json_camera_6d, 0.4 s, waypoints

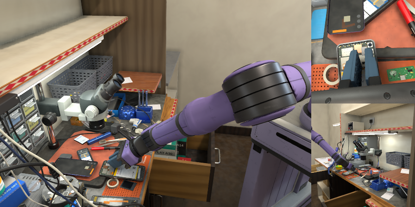R -149 207 872, -78 51 36, 9 -49 87, 10. Camera 646, -1 -88 -48
{"arm": {"position": [-0.149, 0.207, 0.872], "rotation": [-0.621, -0.709, -0.335, 0.087, -0.487, 0.869], "gripper": 0.010}}

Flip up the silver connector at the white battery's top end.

{"arm": {"position": [-0.143, 0.208, 0.872], "rotation": [-0.401, -0.814, -0.419, 0.080, -0.487, 0.870], "gripper": 0.007}}
